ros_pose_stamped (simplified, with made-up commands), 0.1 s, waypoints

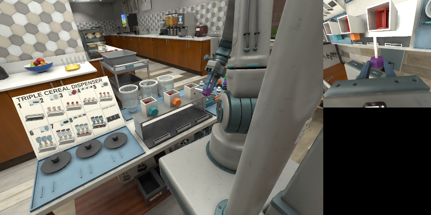R 344 -154 208, -7 49 -87, 11 -86 -49, 37. Base. Camera -144 337 502, 78 -37 -50, -46 -88 -7
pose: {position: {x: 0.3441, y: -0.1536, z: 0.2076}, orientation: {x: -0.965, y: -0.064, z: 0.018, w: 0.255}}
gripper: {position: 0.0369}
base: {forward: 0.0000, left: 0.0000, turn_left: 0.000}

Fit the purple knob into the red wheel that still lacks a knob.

pose: {position: {x: 0.3457, y: -0.1602, z: 0.1903}, orientation: {x: -0.965, y: -0.043, z: 0.012, w: 0.258}}
gripper: {position: 0.0295}
base: {forward: 0.0003, left: 0.0000, turn_left: 0.000}
